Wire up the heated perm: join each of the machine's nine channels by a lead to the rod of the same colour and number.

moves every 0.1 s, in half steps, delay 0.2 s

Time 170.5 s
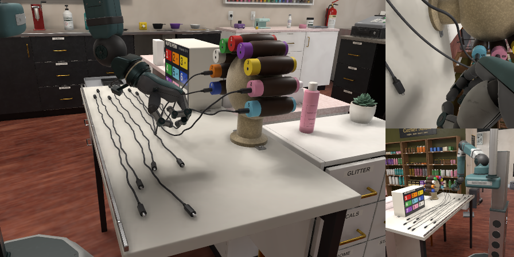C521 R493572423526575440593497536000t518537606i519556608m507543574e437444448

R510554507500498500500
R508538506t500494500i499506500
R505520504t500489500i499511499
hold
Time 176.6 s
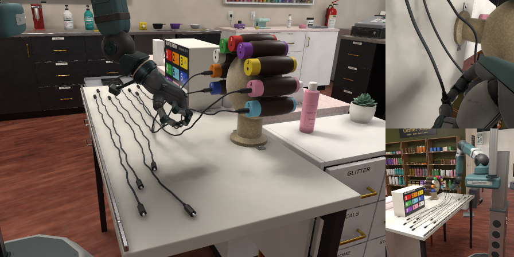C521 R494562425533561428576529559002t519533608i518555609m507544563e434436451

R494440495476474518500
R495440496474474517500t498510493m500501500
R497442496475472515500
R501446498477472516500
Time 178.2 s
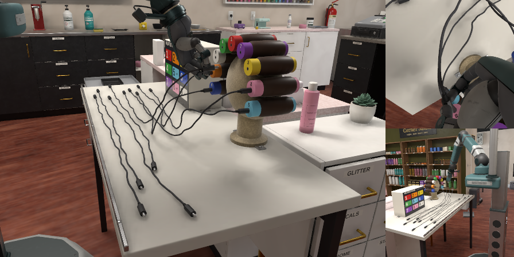C521 R515535431574539444496585553002t517533607i519556610m507545563e425420460

R547502513487474509500
R547504513489480506500
R540506514494486504500
R530506512497492501500
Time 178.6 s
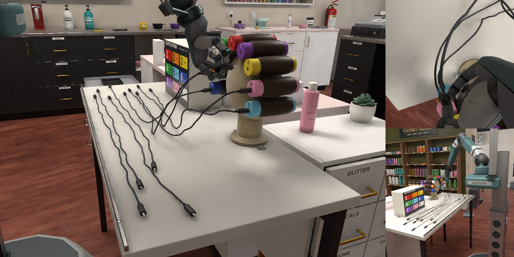C521 R525535434580538454483588543002t516533607i520556610m507545563e429425460

R516502508
hold
hold
Rt502508494
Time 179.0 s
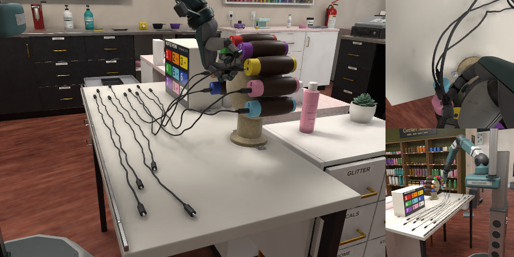C521 R529536436581538456481589542002t515533607i520556610m507545563e431428461

hold
R500502504499498497500
R500504509500498496500
R500504509500498496500
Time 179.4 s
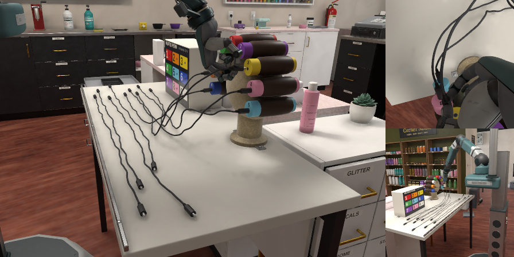C521 R529536436582537456482589542002t516533607i520556610m507545563e431428461

R500504509500498496500
R504502506
R506502505
R509500504
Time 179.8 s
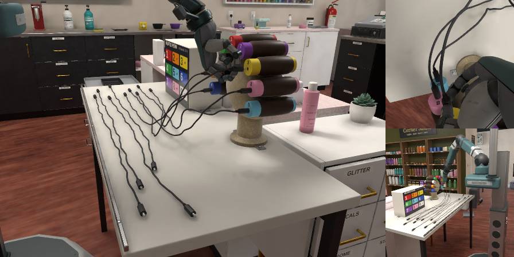C521 R529536438583535457484590542002t516533607i520556610m507545563e431428462

R509500504
R509500504498498495500
R511500505498496490500
R510500502497498492500t501511493i502483487
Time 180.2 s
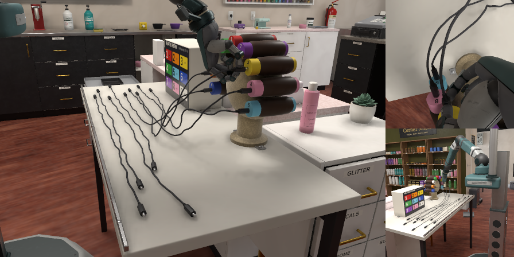C521 R530537438584533457485590541002t517533607i520555609m507545563e432429462

R508500502t501514491i503481485
Rt501516490i504479483
Rt501519488i504477481
Rt502521486i506475479
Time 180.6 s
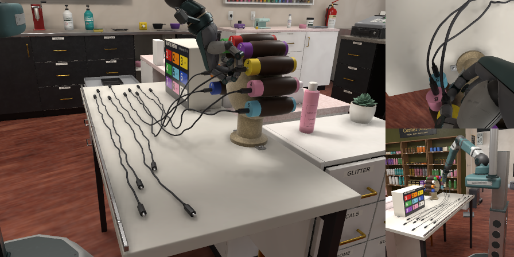C521 R531537438585531457487591540003t518533607i519555609m507545563e432429462

Rt502523485i506475478
Rt501523484
R505496498498498504500
R505496498499498506500
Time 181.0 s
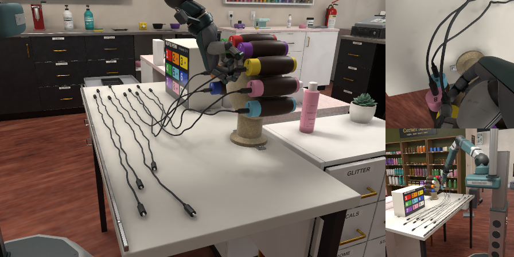C521 R531537439585531457487591540003t519533608i519555609m507545563e432429462

R504496497498498508500
R504496497498496508500
hold
R504498500
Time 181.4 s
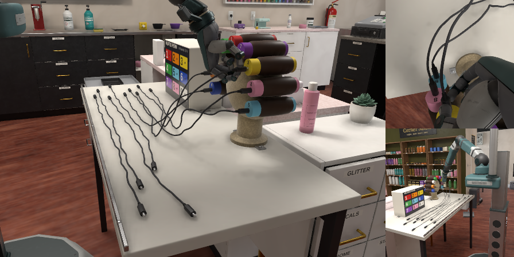C521 R531537439584535459481590539002t519533608i519555609m507545563e432429462

R506498501
R508498502
R510498502
R513498501
R513498501500500500500
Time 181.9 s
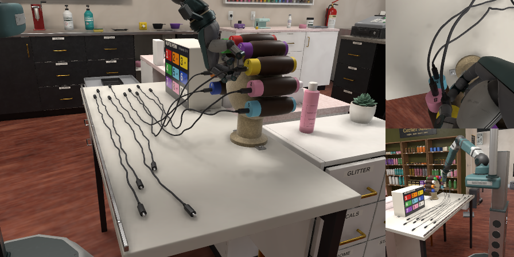C521 R531537439584536459480590539002t519533608i519555609m507545563e432429462

hold
hold
R513498501
R514498502
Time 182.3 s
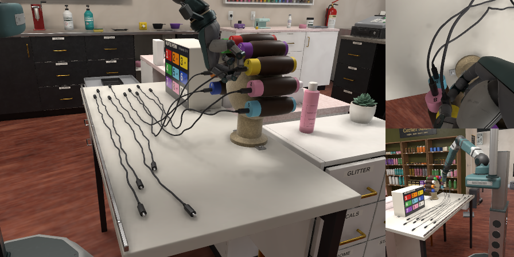C521 R531537439584536459480590539002t519533608i519555609m507545563e433430462

R516498503
R518496504
R520496505
R521496503t501524482i506476481
